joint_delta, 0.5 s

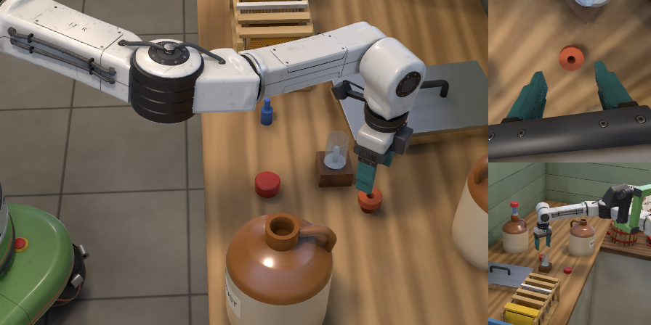R joints 2 88 -98 65 91 -82 63, 939 269 100, 0 0 -100, 0 100 0, 64. Torso joints 429. Camera 1237 -639 1115, -36 58 -73, 84 54 1

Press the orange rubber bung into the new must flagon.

R484471475470490535490500
